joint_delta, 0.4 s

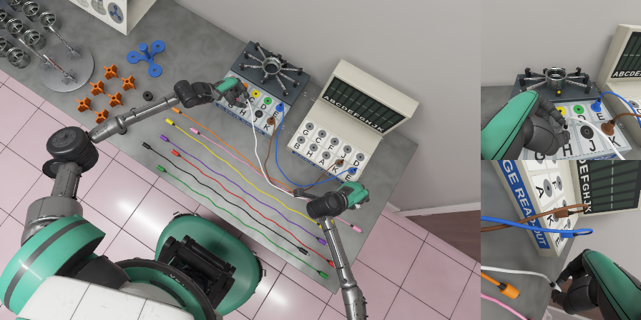R joints 54 48 -70 98 13 -83 39, 537 -314 883, -3 -62 -78, 100 0 -4, 0, tips 15 36 124, 16 58 125, 7 45 63, -10 43 56, -22 42 51. L joints 54 44 -63 77 73 -29 43, 632 153 902, 9 -65 -76, -99 -12 -1, 2, tips 14 -35 124, 16 -58 126, 7 -45 63, -10 -43 56, -22 -41 51. Torso joints 313. Base. Camera 275 -58 1877, 18 12 -98, 54 -84 0

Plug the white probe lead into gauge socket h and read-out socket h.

R487428418415358458531499t501511496i501491497m500500500r500500500l500500500 L499498499497501501498498t501488496i502511496m500500500r500500500l500500500 T501 B500500500
